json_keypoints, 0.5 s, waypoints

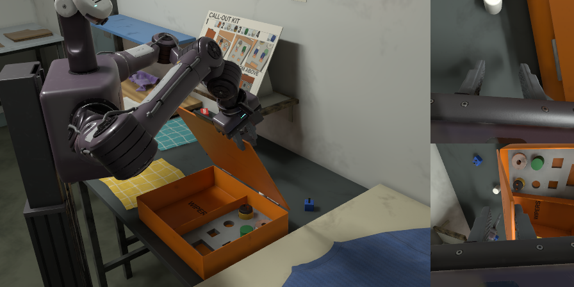R 430 -213 1115, 30 33 -90, -83 -38 -42, 32. L 494 102 841, 6 -42 -91, -99 -14 0, 49. Base. Camera 175 -1244 1646, 15 88 -45, 98 -20 -6
{"right": {"points": [394.2, -252.4, 1222.4, 451.5, -203.2, 1125.7, 408.7, -222.8, 1104.2]}, "left": {"points": [486.3, 152.0, 950.2, 459.5, 97.1, 841.4, 527.6, 106.6, 841.5]}, "base": [0.0, 0.0, 0.000]}

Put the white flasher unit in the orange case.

{"right": {"points": [394.8, -253.3, 1222.0, 451.7, -204.3, 1124.9, 408.9, -223.9, 1103.6]}, "left": {"points": [528.1, 84.9, 951.2, 495.4, 34.9, 841.6, 564.1, 36.7, 841.8]}}
